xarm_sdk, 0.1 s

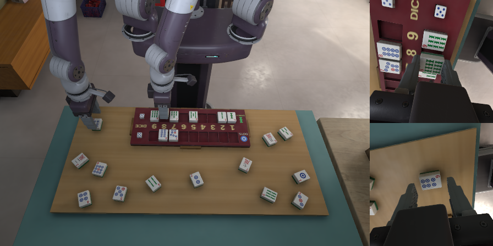R 357 -329 66, 0 0 -100, -100 0 0, 54. L 324 -94 75, 1 0 -100, -100 0 -1, 39. Base. Camera 800 -38 710, -56 2 -83, -1 100 3
right.set_servo_cartesian([356.9, -328.9, 66.0, -179.9, -0.2, -90.0])
right.set_gripper_position(488)
left.set_servo_cartesian([323.7, -94.0, 74.6, -179.6, -0.3, -90.1])
left.set_gripper_position(352)
base.move(0.0, 0.0, 0.0)

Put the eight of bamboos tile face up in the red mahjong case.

right.set_servo_cartesian([359.1, -329.0, 52.3, -179.8, -0.2, -90.0])
left.set_servo_cartesian([324.8, -93.1, 60.3, -179.1, -0.3, -90.1])
left.set_gripper_position(264)
base.move(-0.1, 0.1, 0.0)
